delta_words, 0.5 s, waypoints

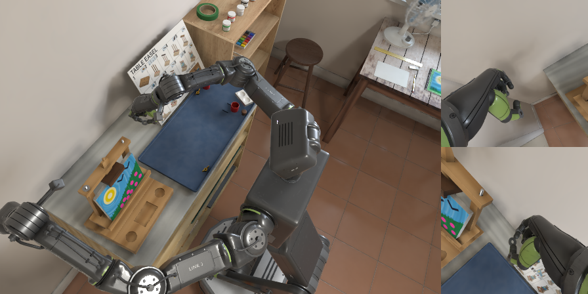R -178 981 716, 1 100 0, -98 1 18, 7, tips 17 31 107, 19 61 108, 6 45 65, -10 42 57, -22 41 52. L -427 904 302, 0 100 0, 90 0 -44, 17, tips 17 -24 106, 17 -70 108, 6 -43 74, -10 -40 66, -21 -39 59. Base. Camera 1276, 8 84 54, 100 -10 0

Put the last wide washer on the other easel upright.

R left 49 up 62 near 87 ccw 12 close 7t500503498i500495498m500500500r500499500l500500501 L right 0 tipaway 0 open 1t500501501i500500500m500499499r500500500l500500500 B500500500
